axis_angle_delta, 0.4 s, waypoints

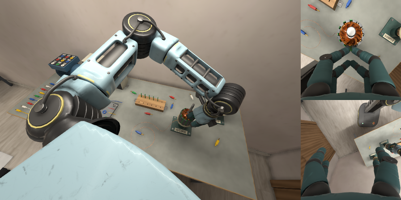R 273 -389 589, 0 0 -100, 0 100 0, 112, tips 19 -66 131, 19 66 131, -19 66 131, -19 -66 131. L 404 43 185, 9 14 -99, 82 -58 0, 2, tips 19 8 131, 19 -10 131, -19 -7 131, -19 5 131. Base. Head 42 54. Camera 107 48 648, 43 40 -81, 67 -74 0

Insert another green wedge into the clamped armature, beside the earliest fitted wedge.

right position: 0.0 0.0 0.0
left position: 0.0 0.0 -1.2; gripper: 0.0; thumb: 0.0 -0.8 -0.3; index: 0.0 1.3 -0.5; middle: 0.0 1.0 -0.4; ring: 0.0 -1.1 -0.5
base: 0.0 0.0 0.0
head: -0.1 0.0
